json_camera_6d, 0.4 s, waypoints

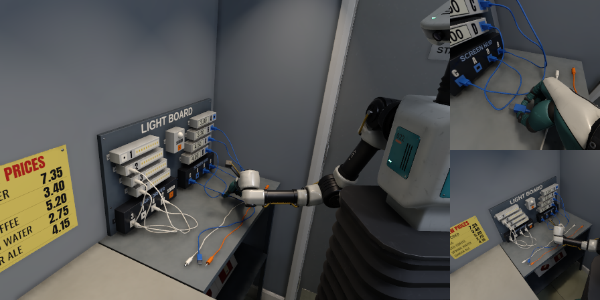R 7 195 1293, -60 64 49, 39 -31 87, 3, tips 16 34 123, 16 60 124, 7 45 63, -10 43 55, -22 42 51. Base. Camera 701, 6 -92 -38
{"arm": {"position": [0.007, 0.195, 1.293], "rotation": [-0.704, -0.708, 0.065, 0.388, -0.306, 0.869], "gripper": 0.003, "thumb": [0.016, 0.034, 0.123], "index": [0.016, 0.060, 0.124], "middle": [0.007, 0.045, 0.063], "ring": [-0.010, 0.043, 0.055], "little": [-0.022, 0.042, 0.051]}, "base": [0.000, 0.000, 0.000]}

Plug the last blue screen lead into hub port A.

{"arm": {"position": [0.016, 0.153, 1.279], "rotation": [-0.666, -0.743, 0.070, 0.443, -0.318, 0.838], "gripper": 0.000, "thumb": [0.017, 0.045, 0.120], "index": [0.018, 0.048, 0.120], "middle": [0.007, 0.045, 0.063], "ring": [-0.010, 0.044, 0.055], "little": [-0.021, 0.041, 0.051]}, "base": [0.000, 0.000, 0.000]}
